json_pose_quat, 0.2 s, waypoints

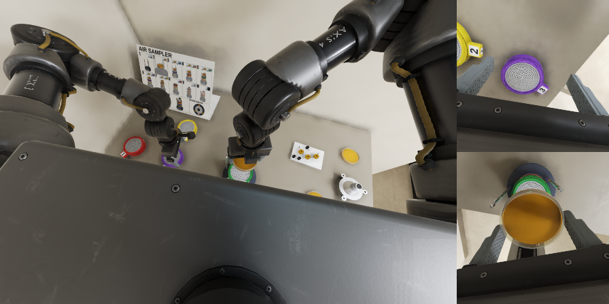R 295 -8 277, 0 0 -100, 29 -96 0, 86. L 331 283 118, 0 0 -100, -99 -11 0, 110. Base. Camera 108 13 751, 39 8 -92, 20 -98 0
{"right": {"position": [0.295, -0.008, 0.277], "rotation": [0.000, -0.989, -0.148, -0.002], "gripper": 0.086}, "left": {"position": [0.331, 0.283, 0.118], "rotation": [0.000, 0.746, -0.665, 0.000], "gripper": 0.110}, "base": [0.000, 0.000, 0.000]}

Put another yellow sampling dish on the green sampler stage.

{"right": {"position": [0.288, -0.004, 0.275], "rotation": [0.002, -0.989, -0.148, 0.000], "gripper": 0.083}, "left": {"position": [0.333, 0.329, 0.092], "rotation": [0.000, 0.764, -0.646, 0.000]}}
